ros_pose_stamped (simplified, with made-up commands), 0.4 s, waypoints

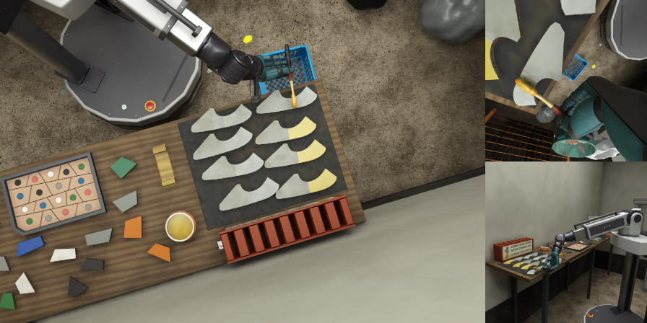R 675 41 849, 76 58 -30, -35 -2 -93, 6, tips 14 36 122, 21 57 122, 4 57 123, -13 56 120, -28 55 107. Base. Camera 727 -357 2144, -4 8 -100, 90 44 0
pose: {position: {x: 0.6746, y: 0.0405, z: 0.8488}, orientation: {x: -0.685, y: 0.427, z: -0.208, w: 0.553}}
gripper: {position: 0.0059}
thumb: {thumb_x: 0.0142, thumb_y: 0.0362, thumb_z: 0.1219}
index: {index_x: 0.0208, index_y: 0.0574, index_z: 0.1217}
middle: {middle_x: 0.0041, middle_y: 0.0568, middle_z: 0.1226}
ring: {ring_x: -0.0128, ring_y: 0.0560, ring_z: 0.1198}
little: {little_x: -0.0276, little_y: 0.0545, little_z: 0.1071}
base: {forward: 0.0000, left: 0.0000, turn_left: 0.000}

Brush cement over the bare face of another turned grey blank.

pose: {position: {x: 0.6921, y: 0.0911, z: 0.8479}, orientation: {x: -0.685, y: 0.427, z: -0.207, w: 0.553}}
gripper: {position: 0.0000}
thumb: {thumb_x: 0.0176, thumb_y: 0.0523, thumb_z: 0.1159}
index: {index_x: 0.0207, index_y: 0.0518, index_z: 0.1198}
middle: {middle_x: 0.0043, middle_y: 0.0523, middle_z: 0.1206}
ring: {ring_x: -0.0127, ring_y: 0.0520, ring_z: 0.1184}
little: {little_x: -0.0275, little_y: 0.0549, little_z: 0.1075}
base: {forward: -0.0001, left: 0.0000, turn_left: 0.000}
